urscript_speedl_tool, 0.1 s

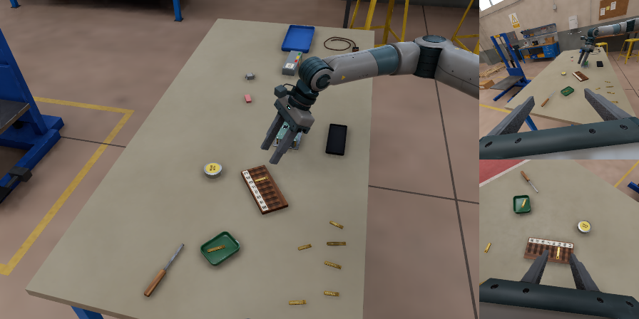R 61 760 839, -44 88 -16, -34 0 94, 54. L -77 609 258, -13 36 92, 99 4 12, 128. Camera 872, -2 68 73, 100 4 0

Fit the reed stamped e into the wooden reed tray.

speedl(in_tool([0.015, 0.001, -0.070, 0.00, 0.00, 0.00]), a=5) # right
rq_move(147) # right
speedl(in_tool([0.000, 0.000, 0.000, 0.00, 0.00, 0.00]), a=5) # left
rq_move(0) # left
